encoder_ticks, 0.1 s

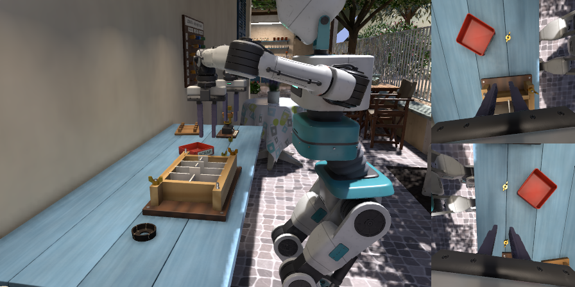R joints 113 58 -100 121 -75 91 -13, 375 -236 133, 0 1 -100, 97 -26 0, 33. L joints 106 20 -96 91 105 -90 -24, 454 51 133, 0 1 -100, -100 8 0, 33. Torso joints 285. Base. Camera 365 1161 403, 5 -96 -26, -100 -5 -1
3333,2711,909,3425,1198,3088,1900,33,3255,2270,957,3087,3240,1027,1777,33,285,0,0,2048

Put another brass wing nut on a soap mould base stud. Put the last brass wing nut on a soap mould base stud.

3354,2809,879,3409,1177,3119,1865,33,3248,2179,976,3062,3243,1035,1729,33,285,0,0,2048
